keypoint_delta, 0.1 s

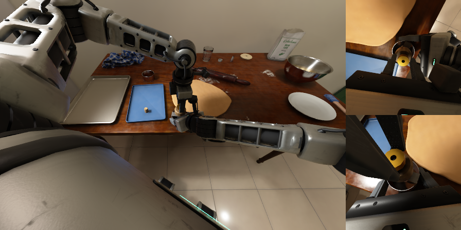R 34 431 328, -33 66 68, 90 0 43, 77. L 33 357 332, 0 100 0, 12 0 -99, 37. Head 30 52. Camera 1219, 0 78 62, 100 0 0

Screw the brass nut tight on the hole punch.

R500501500510499505492499496 L500500500505501496496501504 E499500
